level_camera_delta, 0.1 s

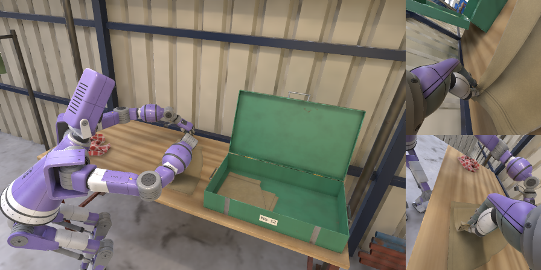R -122 806 1101, -1 100 0, -66 -1 75, 0, tips 12 34 125, 21 48 125, 3 51 127, -13 48 122. L -58 856 1535, 21 90 37, -94 8 34, 1, tips 15 -38 125, 21 -53 126, 4 -54 126, -12 -48 122. Base. Camera 947, 2 48 87, 100 -4 0

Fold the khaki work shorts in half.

R515523494500500500499t509545476i497475486m503483491r500499500 L505509499502500499499t506457475i497528485m501514492r500500500 B500500500
